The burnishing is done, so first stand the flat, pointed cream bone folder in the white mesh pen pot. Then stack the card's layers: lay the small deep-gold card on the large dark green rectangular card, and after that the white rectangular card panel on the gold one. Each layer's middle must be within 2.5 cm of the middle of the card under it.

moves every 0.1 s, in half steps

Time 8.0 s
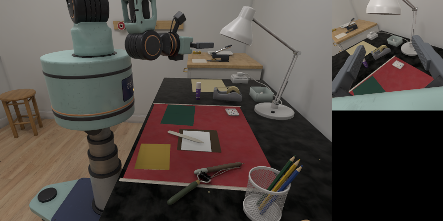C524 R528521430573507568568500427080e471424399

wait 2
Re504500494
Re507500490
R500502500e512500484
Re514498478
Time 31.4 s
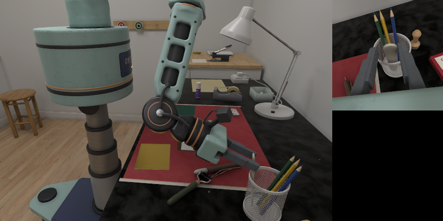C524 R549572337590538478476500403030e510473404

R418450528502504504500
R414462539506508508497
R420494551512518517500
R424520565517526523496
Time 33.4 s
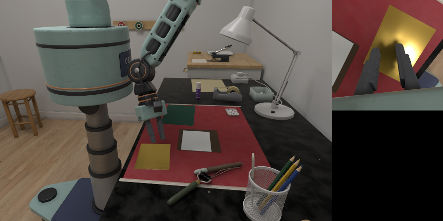C524 R493594388522592467417500444023e522457428

R500498500
hold
R504520498
R509560496
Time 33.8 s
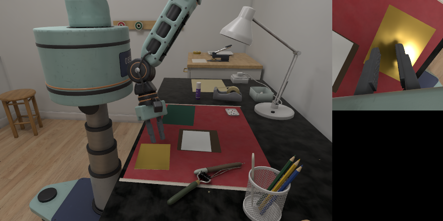C524 R493595388522592467417500444023e523457428

R511584495
R509574496e498572495
R500544500500502500500
R492518506500506500500
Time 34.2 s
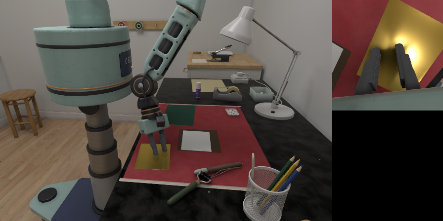C524 R495606388522592467417500444023e523468428

R478506514500514500500
R456502529500526500500
R437502541500538500500
R424502550500544500500e502514505
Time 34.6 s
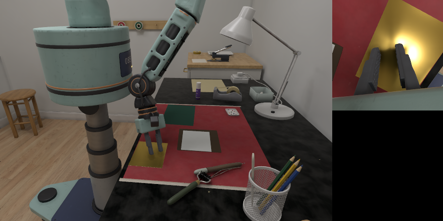C524 R489607391518592465411500454023e523470429

R431502546500540500500e500514500
R448502535500530500500
R467496519501518502500
R484486509501510502500
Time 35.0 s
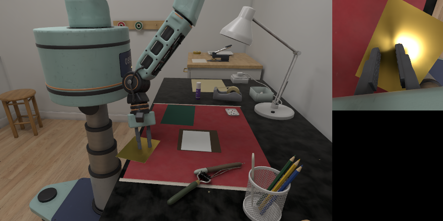C524 R480607397511592462404500471023e523472429

R490478502506502495500
R488476497514494483500
R480478494522486470503
R474478492527484464500
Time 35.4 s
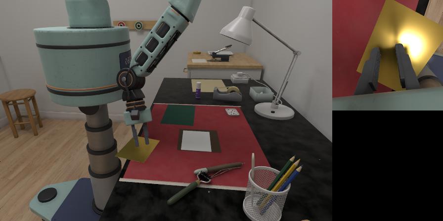C524 R479604397515593466404505471023e520469420

R475478494530482460500
R473476494530482460500
R473478494530482460504e400510376
R471478493530482460500
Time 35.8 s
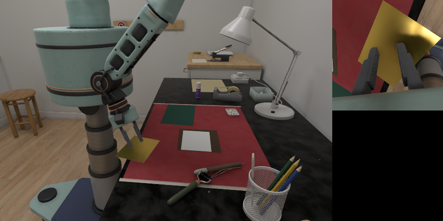C524 R474600395539591486412532464028e506470399

R468482492531482462500
R465484491531482462500
R463488490531482462500
R458490490530482460500
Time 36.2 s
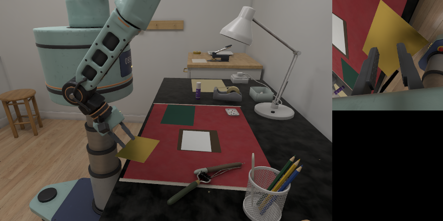C524 R469597394558581505425556464028e491473384

R456494489530482460500
R455494487530482460500
R455494487528482461500
R455494487529482463500
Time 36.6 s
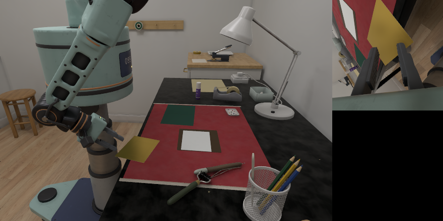C524 R462597392573564524443576469028e475482374

R456496489529482463500
R461504491531482462500e397562476
R472518495531482462500e378566478
R485538500528482461500e366572486
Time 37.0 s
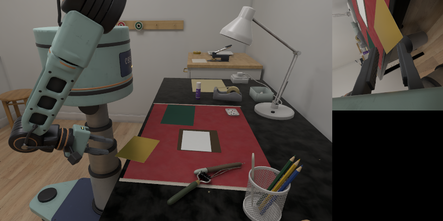C524 R456597390580542541463591478028e458493370

R497544503523486468500e386568496
R502532504e428548502
hold
hold
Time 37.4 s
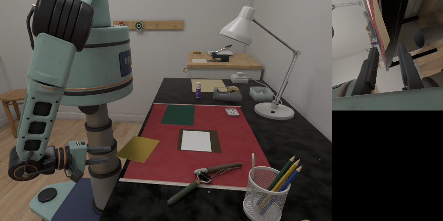C524 R455603390582526550478597486028e444501369

R500500500500500500500
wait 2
R520506511500498500500e499496498
R541512519e501494497
R561516528500496500500e511498500
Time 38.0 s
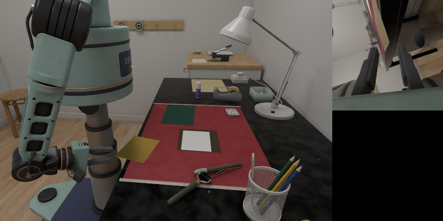C524 R458603392582526551478597486028e444501369

R561516528500496500494
R547506523
R528496514500498500472
R515490509
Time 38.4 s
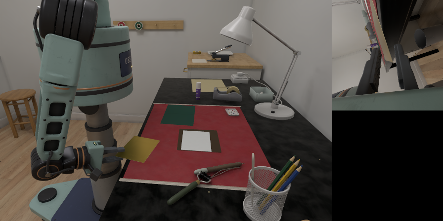C524 R466605395581526552478597486010e447500369

R510488507
R510492507
hold
R503498501
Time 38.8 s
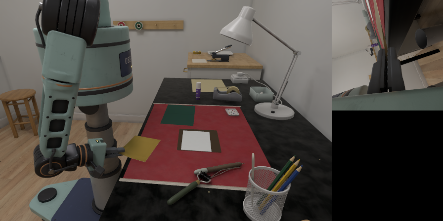C524 R468604396581526552478597486002e448499369

hold
hold
R509466516
R521436532
R533412549
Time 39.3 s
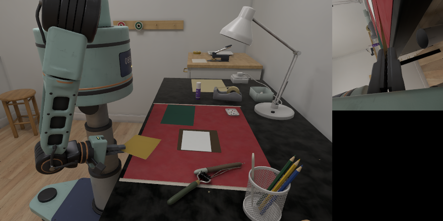C524 R469600398581526552478597486002e450495368

R539414562
R548432577500496500500
R555454594499492503500
R567474610499490503500
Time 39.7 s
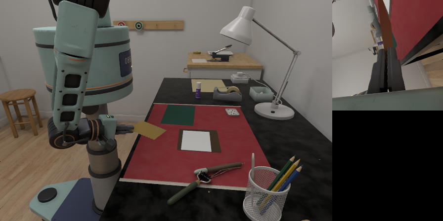C524 R476588410581527553478596485002e459484368

R570486617497488503500
R575492622499488503500e577496531
R575494624497488503500e577502535
R575496624497490503500e579504539
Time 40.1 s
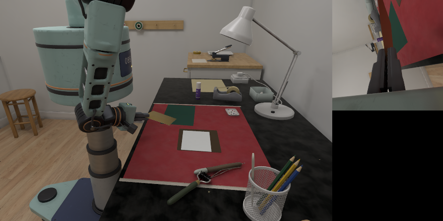C524 R488586429577529558477596483002e471482372

R574496625497490503500
R573494623497490503500
R574494625497488503500
R574494625497488503500
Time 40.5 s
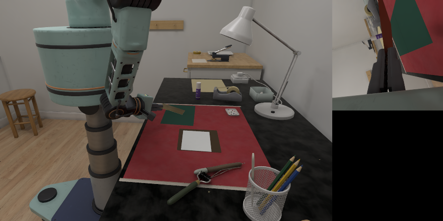C524 R500586449573531561477595480002e483483379

R570496617497488503500
R549496585
hold
R507498515
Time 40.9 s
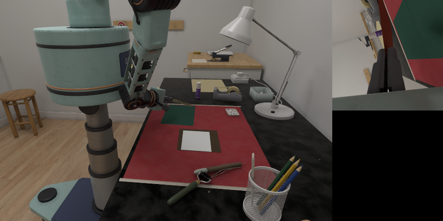C524 R509585465569533565476594477002e492484386

R501498502
hold
hold
R499522498497500503500
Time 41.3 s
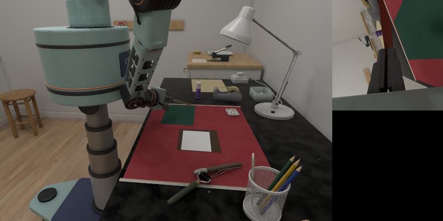C524 R509585465569533565476594477002e492484386

R497544497494500507500
R493564494488500512500
R490568492485500515500
R486566489482500519500
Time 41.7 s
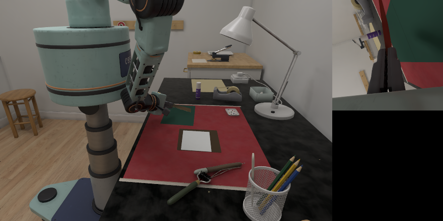C524 R508593465567539563472592473002e493487388

R488562488482500519510
R491544491487500515500
R494524496
hold
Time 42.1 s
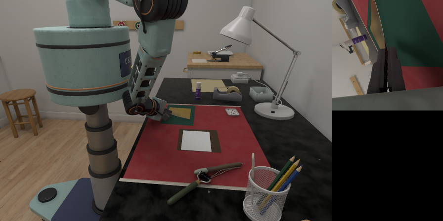C524 R507601463563549560464587466006e495489390

hold
hold
hold
hold
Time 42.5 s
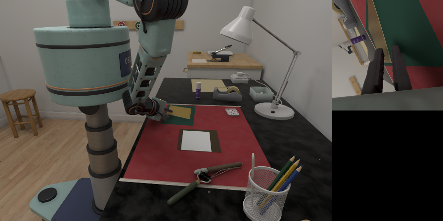C524 R507602463563550559464587466012e495489391

hold
R485498485
R470498472
R455496459
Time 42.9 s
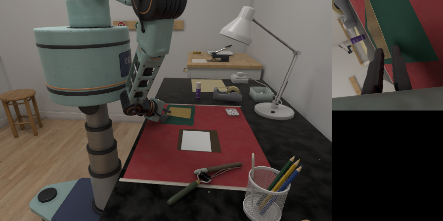C524 R504602460563550559463587466012e494489390

R453492458498500501500
R464476459489502505500
R484458464480504509507
R514452463468506517500
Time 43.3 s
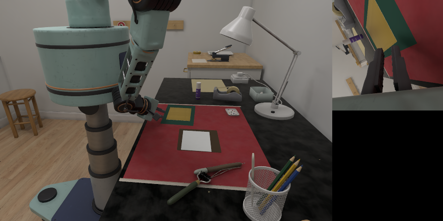C524 R499597454562556555461583461012e492484386

R539456465461506520512
R558464463455508522500
R563468461453508523504
R566474457453508523500
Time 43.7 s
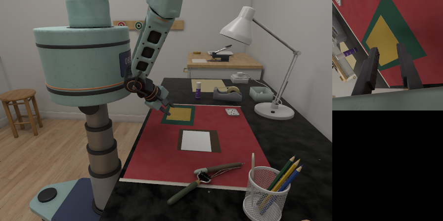C524 R508592448557574536450566444028e502465394

R569482454453508523500
R572492450453508523500
R575500447453510521500e572426632
R576508444451510522500e568442641
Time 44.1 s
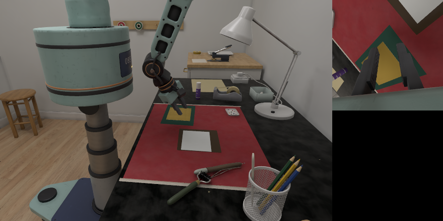C524 R519590440548587513440543433028e514450412

R578514443451510522500
R579518441452510524500
R580518440453510523500
R579518441453510523500
